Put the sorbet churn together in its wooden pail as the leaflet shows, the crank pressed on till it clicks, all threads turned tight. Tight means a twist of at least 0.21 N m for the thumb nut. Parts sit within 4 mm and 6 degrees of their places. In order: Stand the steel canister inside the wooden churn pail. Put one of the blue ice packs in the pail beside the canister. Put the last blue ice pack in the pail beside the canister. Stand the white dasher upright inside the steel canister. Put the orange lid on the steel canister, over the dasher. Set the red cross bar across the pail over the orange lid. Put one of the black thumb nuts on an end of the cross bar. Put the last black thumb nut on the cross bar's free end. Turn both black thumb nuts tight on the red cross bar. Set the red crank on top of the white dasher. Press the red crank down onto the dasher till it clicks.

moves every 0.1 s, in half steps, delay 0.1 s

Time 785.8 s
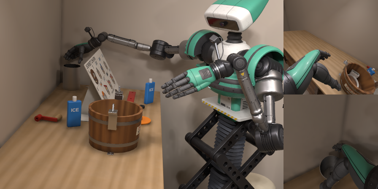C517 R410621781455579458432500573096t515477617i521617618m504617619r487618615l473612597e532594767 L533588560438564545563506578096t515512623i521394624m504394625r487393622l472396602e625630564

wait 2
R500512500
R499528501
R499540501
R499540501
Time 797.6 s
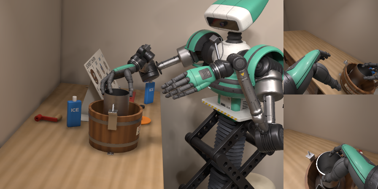C517 R483610604500578437401489487077t515497624i521574626m504604625r488600622l472586609e517613715 L532589560438564545563506578096t515512623i521394624m504394625r487393622l472396602e625630564

R501510501t500537498i500499500l500499500
R501510501t500535498i500501500m501472499
R501510501t499533498i500502500
R501508501t499532499m501471499
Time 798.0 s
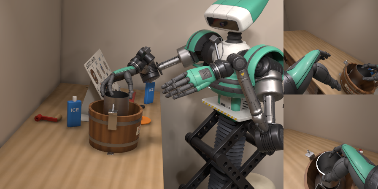C517 R483613604500578437401489487076t515497624i521572625m504604625r488600622l472586609e518614716 L532589560438564545563506578096t515512623i521394624m504394625r487393622l472396602e625630564

R501508501t499533498m502469498
R501510501t500536498i500499500m502468498
R501510501t500537498i500498500r500494501l501500500
R500510500
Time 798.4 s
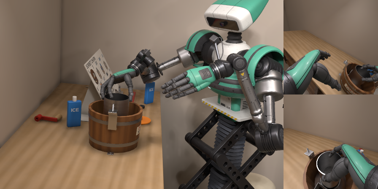C517 R483616604500578437401489487076t515497624i521573625m504604626r488600622l472586609e518615716 L532589560438564545563506578096t515512623i521394624m504394625r487393622l472396602e625630564

R500508500m501468498
R501508501t499536498i500501500m501470498
R501506501t499534498m501471499r501495500l500499501
R501506501
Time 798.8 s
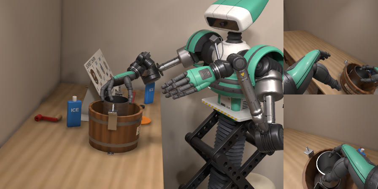C517 R483618604500578437401489487076t515497624i521572625m504604625r487600622l473587609e519616717 L532589560438564545563506578096t515512623i521394624m504394625r487393622l472396602e625630564

Rt499533498i500502500m501469498
R501502501
R501502501t499535498i500500501m502468498r501493501
R501506501t500537498i500498500
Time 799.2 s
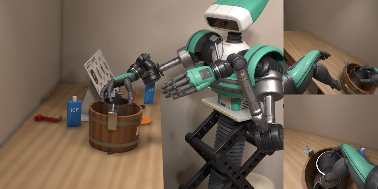C517 R483619604500578437401489487077t515497624i521574625m504604626r487600622l472586610e519617717 L532589560438564545563506578096t515512623i521394624m504394625r487393622l472396602e625630564

R501508501
R501508501t499536498m501471499
R501508501t499534498i500501500
R500508500t499533498i500502500m501469498
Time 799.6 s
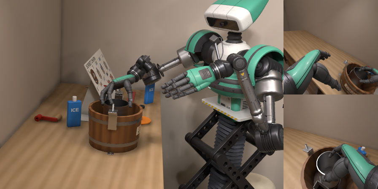C517 R483621604500578437401489487076t515497624i521572625m504604626r487600622l472586610e520618717 L532589560438564545563506578096t515512623i521394624m504394625r487393622l472396602e625630564

R500508500t499533499r501494501e500498506
R501508501
R501506501t499535498i500499500m501468498
R501508501t500538497i500497500m501467498r501493501
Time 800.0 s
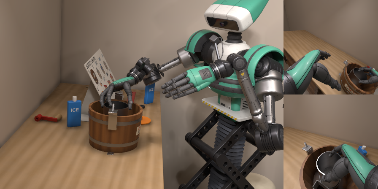C517 R483623604500578437401489487077t515497624i521574625m504604626r487600622l472586610e520618718 L532589560438564545563506578096t515512623i521394624m504394625r487393622l472396602e625630564

R501508501t500539497
R501508501
R501508501500500500500t499536498i500501500m502471499r501494501
R500496500t498532499i500503500m501472499
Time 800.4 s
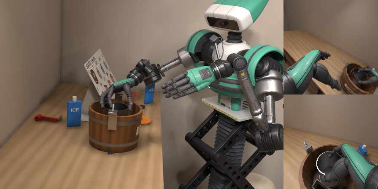C517 R483625604499578437402489487075t516497624i521571625m504604626r488600622l472586610e520618718 L533588560438564545563506578096t515512623i521394624m504394625r487393622l472396602e625630564

R500496500
Ri500502500
hold
Rt498532499
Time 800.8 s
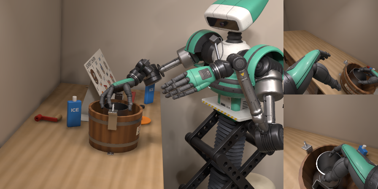C517 R483625604500578437401489487077t515497624i521574625m504604626r488600622l472586610e520618718 L532589560438564545563506578096t515512623i521394624m504394625r487393622l472396602e625630564

hold
Rt494498500m500510499r500510499l500507498
Rt492491498m500515497r500513498l502508497
Rt494497499m500518495r499515496l502508497
R500502500t497495498m500509498r499507498l500505498
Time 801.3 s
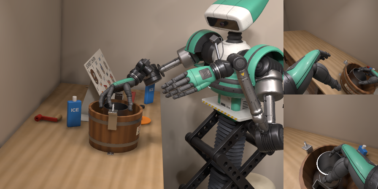C517 R483624604500578437401489487087t509492623i521574625m504615624r488610621l473593608e520618718 L533588560438564545563506578096t515512623i521394624m504394625r487393622l472396602e625630564

Rt499497499m500498501r499500500
Rt500498500m500493502r500497501l498502500
Rt500501501r500497501
Rm500497501
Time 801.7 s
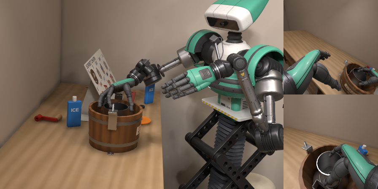C517 R483625604500578437401489487090t508489622i521574625m504615624r487612620l472597606e520618718 L532589560438564545563506578096t515512623i521394624m504394625r487393622l472396602e625630564

Rt500502501
hold
hold
hold
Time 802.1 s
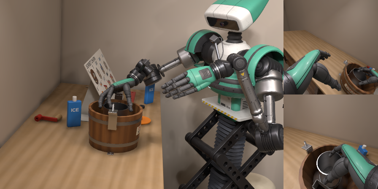C517 R483625604500578437401489487087t508492623i521574625m504614625r487612620l472595607e520618718 L533589560438564545563506578096t515512623i521394624m504394625r487393622l472396602e625630564

R500486500
R500472500
R500452500
R500444500
R500446500
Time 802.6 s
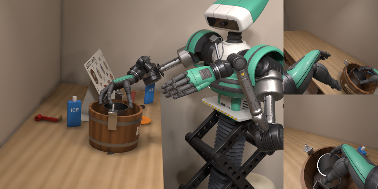C517 R483620604500578437401489487087t508492623i521574625m504614625r487612620l472595607e519617717 L532589560438564545563506578096t515512623i521394624m504394625r487393622l472396602e625630564

R499458501
R500476500
hold
R500498500
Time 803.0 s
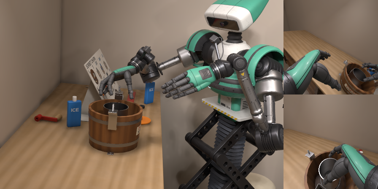C517 R483611604500578437401489487087t508492623i521574625m504614625r487612620l472596607e517614715 L533589560438564545563506578096t515512623i521394624m504394625r487393622l472396602e625630564

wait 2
Ri500502500m500498500
Rt502499500i499509502m500482501r500491502l500499500
Rt504498500i497517502m500449488r501460498l502481504
Rt506497500i495525499m501438464r502434473l506453492
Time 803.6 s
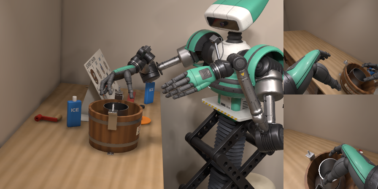C517 R483611604500578437401489487081t510491623i519584627m504589624r487596623l473588609e517614715 L533589560438564545563506578096t515512623i521394624m504394625r487393622l472396602e625630564

Rt506497499i496521496m502456454r503445452l507448465
Rt503498500m502481468r502472451l503468449
Rm501496488r501494476l500494464
Rm500498493l499503485
